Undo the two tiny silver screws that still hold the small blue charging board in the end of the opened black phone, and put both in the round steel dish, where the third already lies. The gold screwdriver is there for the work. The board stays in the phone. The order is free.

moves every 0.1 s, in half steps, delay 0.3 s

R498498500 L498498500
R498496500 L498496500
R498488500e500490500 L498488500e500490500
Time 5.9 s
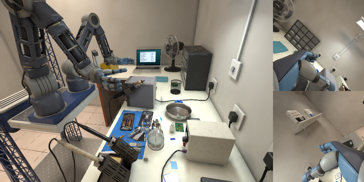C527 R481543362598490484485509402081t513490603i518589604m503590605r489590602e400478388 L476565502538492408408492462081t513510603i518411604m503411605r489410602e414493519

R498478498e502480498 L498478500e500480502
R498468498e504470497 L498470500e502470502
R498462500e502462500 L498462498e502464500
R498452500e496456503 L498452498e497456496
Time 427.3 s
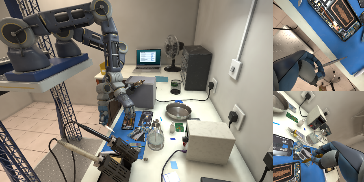C527 R482608389503599486563487424000t517534603i521547605m505544605r491532550e455487434 L442627393496532405504405468000t515469590i517457592m506463558r492466551e464542492

R498502500500474500500
R498502500500486500500
hold
hold
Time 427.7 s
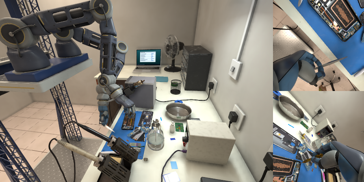C527 R482608389508599489585488449000t517534603i521547605m505544605r491532550e458487425 L442627393496532405504405468000t515469590i517457592m506463558r492466551e464542492

hold
R496500501500482500500
R496500499500462500500
R497502496500442500500
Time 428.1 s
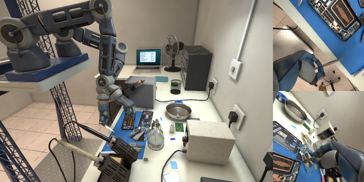C527 R482608389508599489587487452000t517534603i521547605m505544605r491532550e458487424 L442627393496532405504405468000t515469590i517457592m506463558r492466551e464542492

R497502496500426500500
R496500499502412500500
R498500498502402500500e509520438
R497502496500398500500
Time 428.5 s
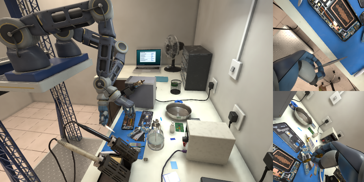C527 R483608389511599491596487476000t517534603i521547605m505544605r491532550e460488418 L442627393496532405504405468000t515469590i517457592m506463558r492466551e464542492

R497500496500396500500e505528465
R497500496500396500500
R497502496500398500500e504538487
R499502496500398500500
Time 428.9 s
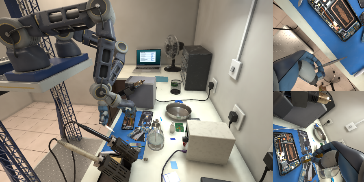C527 R483608389514599501585487551000t517534603i521547605m505544605r491532550e462493405 L443627393496532405504405468000t515469590i517457592m506463558r492466551e464542492

R500500498500396502500
R500500498500396502500e503548506
R500502500500398500500
R500502500500398500500
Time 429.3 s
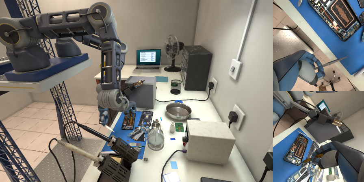C527 R483608388511599510535487593000t517534603i521547605m505544605r491532550e462499403 L442626393496532405504405468000t515469590i517457592m506463558r492466551e464542492

R500500500500398500500
R500500500500410500500e493544535
R500500502498424500500
R500500502498442500500
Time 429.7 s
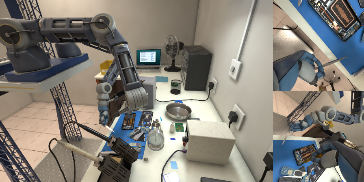C527 R483608388499599514453487587000t517534603i521547605m505543605r491532550e462510406 L442627393496532405504405468000t515469590i517457592m506463558r492466551e465542492

R500500502500458500500
R498502502500476500500
hold
R498500500
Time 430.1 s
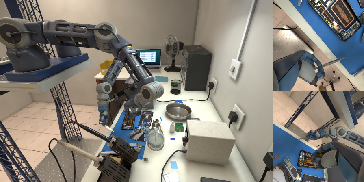C527 R483608388493599512418487556000t517534603i521547605m505543605r491532550e461515412 L442627393496532405504405468000t515469590i517457592m506463558r492466551e464542492

hold
hold
R498498500500494498500
R498496500500488498500
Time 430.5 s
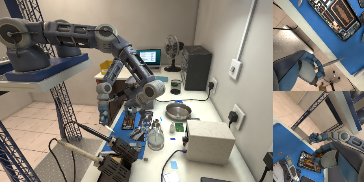C527 R483608389491599511413487547000t517534603i521547605m505543604r491532550e461516413 L442627393496532405504405468000t515469590i517457592m506463558r492466551e464542492

R500494500500486500500
R500494500500488500500
R498492500500492500500
R498490500500500500500
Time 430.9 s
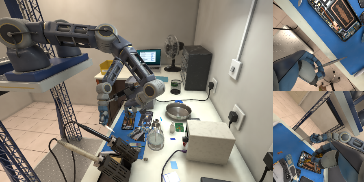C527 R483608389491599510410488542000t517534603i521547605m505544605r491532550e461516415 L442627393496532405504405468000t515469590i517457592m506463558r492466551e464542492

R498492500500518500500
R498496498500538500500
R495498497500558500500
R496498499500576500500
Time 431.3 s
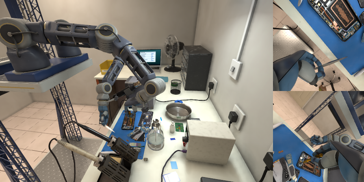C527 R483607389491599510409487538000t517534603i521547605m505544605r491532550e461515416 L442627393496532405504405468000t515469590i517457592m506463558r492466551e464542492

R496496499500592500500
R496496499500602500500
R496496501502606500500
R494496501502606500500e500454484
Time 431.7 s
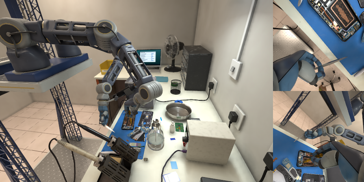C527 R483607388496599513438487578000t517534603i521547605m505544605r491532550e462509408 L443627393496532405504405468000t515469590i517457592m506463558r492466551e464542492

R494496499500606500500
R496496501500604500500
R496494503500604500500e496458501
R496496503500606498500
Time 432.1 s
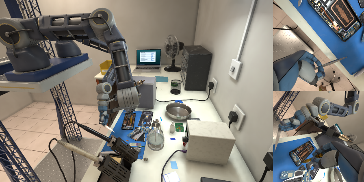C527 R483606388506599513503487599000t517534603i521547605m505544605r491532550e463501404 L442627393496532405504405468000t515469590i517457592m506463558r492466551e464542492

R496496503500606498500e496466525
R496496503500604500500
R498496502498602500500e492478556
R500496502498600500500
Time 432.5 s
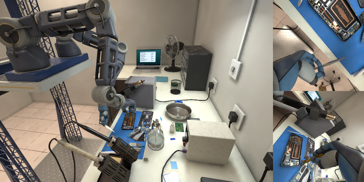C527 R483606388513599505573487567000t517534603i521547605m505544605r491532550e462491404 L442627393496532405504405468000t515469590i517457592m506463558r492466551e464542492

R501496504498592498500
R500496502498580498500
R503496504500562498500
R503498504500544498500
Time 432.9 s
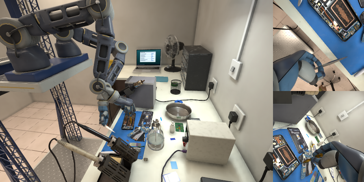C527 R482605389512599495599488497000t517534603i521547605m505544605r491532550e460486414 L442627393495532405504405468000t515469590i517457592m506463558r492466551e464542492

R502500502498524500500
hold
hold
R498498498
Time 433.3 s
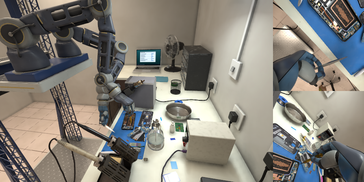C527 R482605389509599489585487449000t517534603i521547605m505544605r491532550e457484426 L442627393496532405504405468000t515469590i517457592m506463558r492466551e464542492

hold
hold
R499492496
R501486492
R501482490
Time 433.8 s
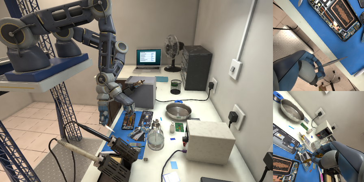C527 R482605389508599488585487448000t517534603i521547605m505544605r491532550e457484426 L443627393496532405504405468000t515469590i517457592m506463558r492466551e464542492

R500480488
R502478486502502500500
R500476484502502502500
R499472482503502504500 L498496500
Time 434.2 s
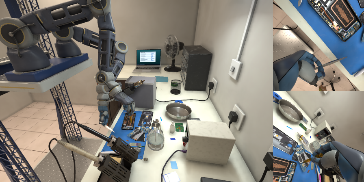C527 R482603387508599488585487448000t517534603i521547605m505544605r491532550e457482425 L442627393496532405504405468000t515469590i517457592m506463558r492466551e464542492

R499470480503502504500 L500490500
R496472474503504504500 L502478502501504496500
R494472473505504505500 L507470503505506493500
R491470469507506509500 L510468503509510491500
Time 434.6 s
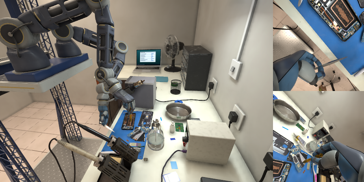C527 R483597383506599490584490447000t517534603i521547605m505544605r491532550e456475420 L443626393496532405504405468000t515469590i517457592m506463558r492466551e465542492

R489470467508508511500 L515470504510514488500
R485474466510510513500 L517474506512516488500
R481478466512512514500 L519476507514518486500
R479484467512514514500 L521478507516520484500
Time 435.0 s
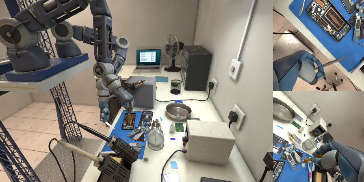C527 R482592377501600494582496443000t517534603i521547605m505544605r491532550e455469414 L444620393492536407497407464000t515469590i517457592m506463558r492466551e468535490

R479488469512514514500 L523480509518522481500
R480492473512512516500 L523482509518522481500
R478494475514512516500 L525482508519524481500
R479498479514514516500 L525482508519526479500
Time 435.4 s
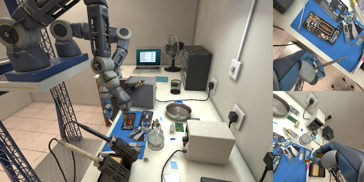C527 R477588370490599503576509436000t517534603i521547605m505544605r491532550e452461405 L449616395484548414481413456000t515469590i517457592m506463558r492466551e474520481

R479502483515514518500 L527484508521526477500
R478506487513514518500 L527486508521526477500
R478506487513514518500 L527486508521526479500
R478510491515516518500 L528486510521526479500
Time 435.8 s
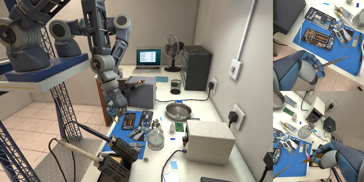C527 R472588365477596516566528430000t517534603i521547605m505544605r491532550e449458394 L455613398477564427456426449000t515469590i517457592m506463558r492466551e476501464

R481512493514516516500 L527486508523528476500
R481514497514514516500 L527488508523528476500
R480516499515514518500 L528490510523528476500
R480518501515514518500 L528492510521528477500
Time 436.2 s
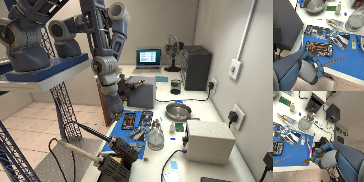C527 R468590363467590529553543427000t517534603i521547605m505544605r491532550e449460388 L462611400475579444435443449000t515469590i517457592m506463558r492466551e473489450

R482520503515514518500 L527492508521526477500
R482522505515514518500 L527494508521526477500
R481522507512514516500 L525496508521526477500
R481522509512514516500 L525498508521526479500
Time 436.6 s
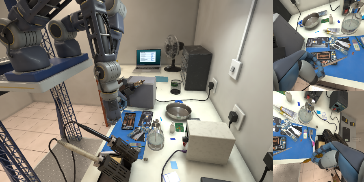C527 R464594364459581543538558428000t517534603i521547605m505544605r491532550e451465383 L468609403480590462417464457000t515469590i517457592m506463558r492466551e468483439

R483524510514514516500 L523500509519524479500
R483524510514514516500 L522502509518522481500e490510475
R481524511512512516500 L521504507518522481500
R482526513512512516500 L521504507516520482500
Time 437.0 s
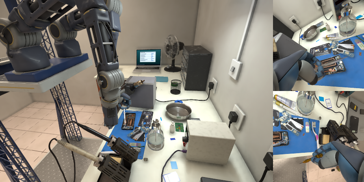C527 R460599366455570555523569431000t517534603i521547605m505544605r491532550e453472379 L475609405490597480406484471000t515469590i517457592m506463558r492466551e464483430

R482526513512512514500 L519508507514518484500
R484526514510512513500 L517510508514516486500
R484526516510512513500 L519512507512514486500
R482526517512510514500 L517516506508512489500
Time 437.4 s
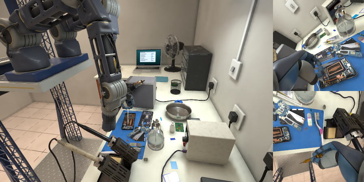C527 R457604368453560565509576436000t517534603i521547605m505544605r491532550e455478376 L479611407499600491401498483000t515469590i517457592m506463558r492466551e463485426

R484526516510510513500 L515520506507510493500
R484526516510510511500 L511516505505506495500
R484526518510508511500 L504508501
R486524516507508509500 L500502500
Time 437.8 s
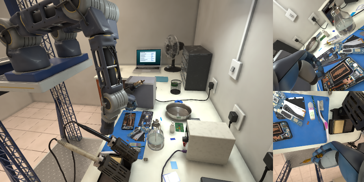C527 R453610372453548574494582443000t517534603i521547605m505544605r491532550e456489372 L484615408508600499400508494000t515469590i517457592m506463558r492466551e462491421

R486522516505508509500
R488518514505506507500
R490516514505504505500
R494514511505504503500
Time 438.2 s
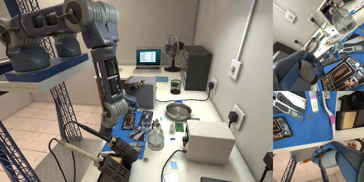C527 R450615376454540579484584448000t517534603i521547605m505544605r491532550e456496371 L485616409509600500400509495000t515469590i517457592m506463558r492466551e462492421

R494512511505504503500
hold
hold
hold
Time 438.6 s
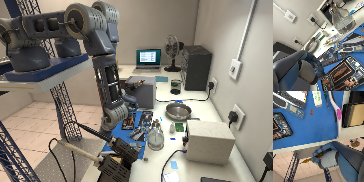C527 R449619379455536582480585452000t517534603i521547605m505544605r491532550e456501369 L485616409509600500400509495000t515469590i517457592m506463558r492466551e462492421

R501490496498498498500
R505482489495496495500
R508476485493494493500
R510472482493492491500
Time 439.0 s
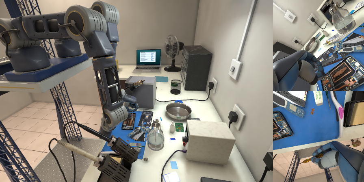C527 R449619379455535582480585452000t517534603i521547605m505544605r491532550e456501369 L485616409509600500400509495000t515469590i517457592m506463558r492466551e462492421

R514468482492490489500 L498494500
R515464480490490487500 L494490501498498500500
R517462479488488484500 L488482498495496505500
R517462479486488484500 L481476497493492507500
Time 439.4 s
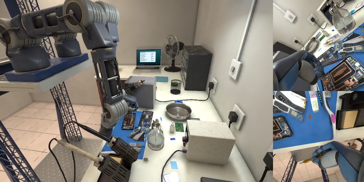C527 R451614375454542578487584447000t517534603i521547605m505544605r491532550e456495371 L485616409509600500400509495000t515469590i517457592m506463558r492466551e462492421

R518462481485486482500 L477476495490486512500
R518462483485484482500 L475482494486482514500
R520460483485484480500 L475486494484480516500
R520462485485484478500 L475488494482478519500
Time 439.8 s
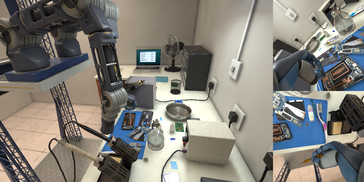C527 R456606369453557568504578438000t517534603i521547605m505544605r491532550e455482374 L481612408504600495401503489000t515469590i517457592m506463558r492466551e462487423

R518462487483482478500 L473490494481476521500
R519464489481482479500 L471494492481474521500
R521464491480482477500 L471496492479474523500
R521466493482480476500 L469498492477472524500
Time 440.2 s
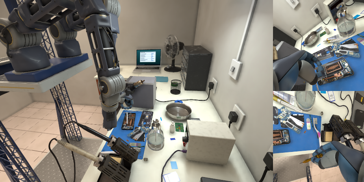C527 R460599366455569556522570432000t517534603i521547605m505544605r491532550e453473377 L476610406493598484404490475000t515469590i517457592m506463558r492466551e463484427

R522470499482480476500 L466500491475470526500
R522472501480482475500 L464504491475470526500e527520559
R523474505480480475500 L464506491475468526500
R524478511480480475500 L464508491475468526500
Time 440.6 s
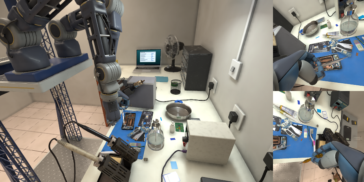C527 R465592363462585537545552428000t517534603i521547605m505544605r491532550e450462384 L469609403481591463416465458000t515469590i517457592m506463558r492466551e468483438

R527484516480480475500 L464510491473468526500
R527488522478480473500 L464510491473468526500
R527496531478480473500 L464512491476470528500
R528502538480480475500 L464514491475470526500
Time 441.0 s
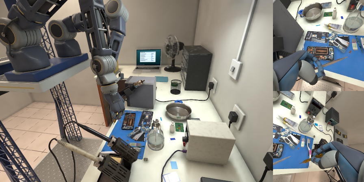C527 R471588364474594521562533429000t517534603i521547605m505544605r491532550e449458389 L462611400476580444434445449000t515469590i517457592m506463558r492466551e472488447

R531508544480480475500 L466514491475470524500
R530514552480484475500 L467514493477470524500
R523524559480492477500e518558598 L469516492477472524500
R517532560483502480500 L468518490479474521500
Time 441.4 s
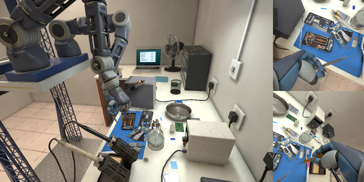C527 R479588372493600501578506438000t517534603i521547605m505544605r491532550e452462404 L454614397478560423463422450000t515469590i517457592m506463558r492466551e476504467

R507536551488516488500 L471520492481476521500
R498536539495528495500 L473522492481478519500
R494530527498532498500 L475526494482480517500
R494524517500532500500 L477528493486482514500
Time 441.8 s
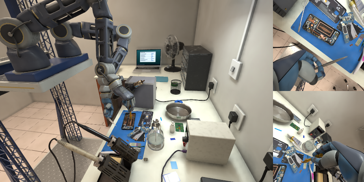C527 R483595384507599489577488437000t517534603i521547605m505544605r491532550e454474425 L447617394486544411486411458000t515469590i517457592m506463558r492466551e474521481

R495518511500532500500 L481530495490486512500
R497516508500530500500 L485532496493490507500
R497514507500528500500 L492524499
R499512504500526500500 L498512500
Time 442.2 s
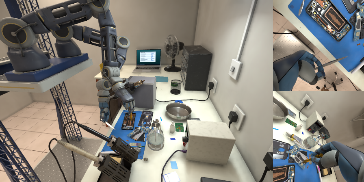C527 R483600388505599487562487422000t517534603i521547605m505544605r491532550e453480435 L444622393493534406501406466000t515469590i517457592m506463558r492466551e469534489

R498508502500522500500 L498502500500500500500
R498508500500520500500 L498500500
R498508500500520500500
R500506502500518500500
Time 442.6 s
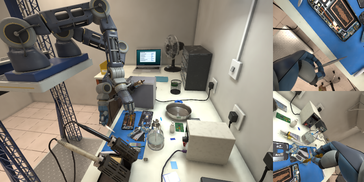C527 R483604389502599487543487411000t517534603i521547605m505544605r491532550e450487445 L442627393496531405504405468000t515469590i517457592m506463558r492466551e465541491

R498504500500516500500
R498502500500512500500
R498502498
R498504500500502500500
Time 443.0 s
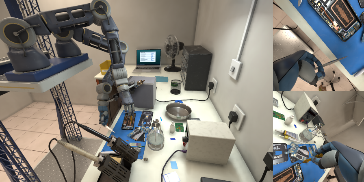C527 R483605389500599486532487406000t517534603i521547605m505544605r491532550e451487443 L443627393496531405504405468000t515469590i517457592m506463558r492466551e465542492

Re499508506
R498502498
hold
hold
